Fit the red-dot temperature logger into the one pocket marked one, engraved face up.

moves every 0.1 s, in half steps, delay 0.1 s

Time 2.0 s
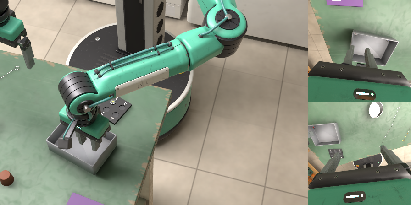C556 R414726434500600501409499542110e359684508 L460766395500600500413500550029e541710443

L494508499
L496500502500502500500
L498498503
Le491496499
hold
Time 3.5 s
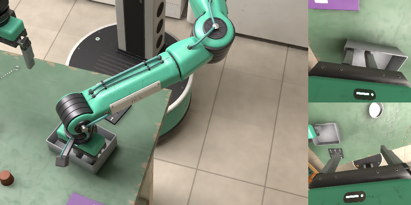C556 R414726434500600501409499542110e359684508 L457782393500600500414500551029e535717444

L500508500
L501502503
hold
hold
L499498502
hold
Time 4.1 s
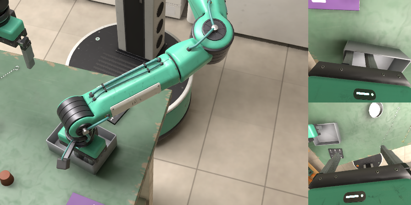C556 R414726434500600501409499542110e359684508 L457784393500600500414500550029e535718444

hold
L498498503
L496498507
L495498508
L495498508
L495498508e492496497
L495498508
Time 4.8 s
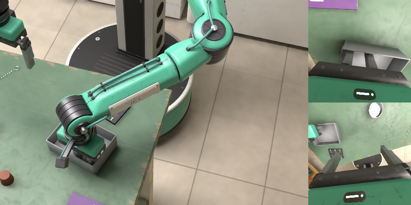C556 R414726434500600501409499542110e359684508 L456784394500600500414500551029e535718444

L495498508500502500500
L495498508
L495498508
L492498509
L492498509
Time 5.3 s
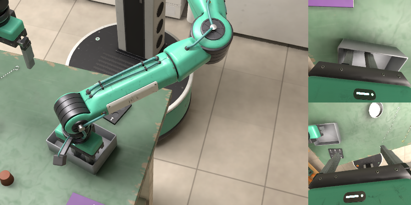C556 R414726434500600501409499542110e359684508 L455784395500600500414500551029e534718444

L495498508
L495498508
L495498508
L495498508
L495498508
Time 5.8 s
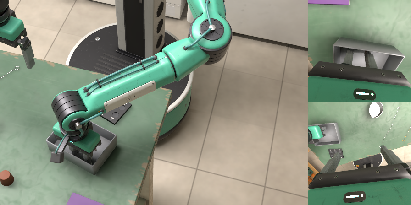C556 R414726434500600501409499542110e359684508 L453784397500600500414500551029e534718444

L496496507
L498492503
L504488498
L513490487
L519494481
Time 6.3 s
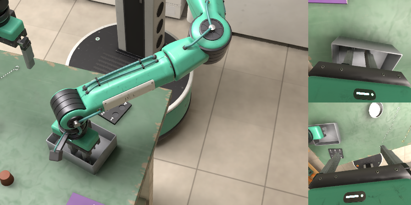C556 R414726434500600501409499542110e359684508 L453783398500600500414500551029e534718444

L522498480
L516502486
L508506495
L500506500
L499504502
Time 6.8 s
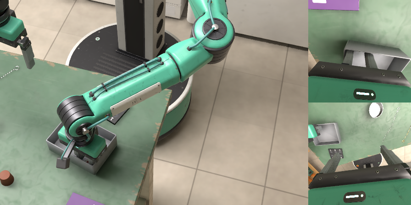C556 R414726434500600501409499542110e359684508 L457783393500600500414500551029e535718444

hold
hold
hold
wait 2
L499496506
hold
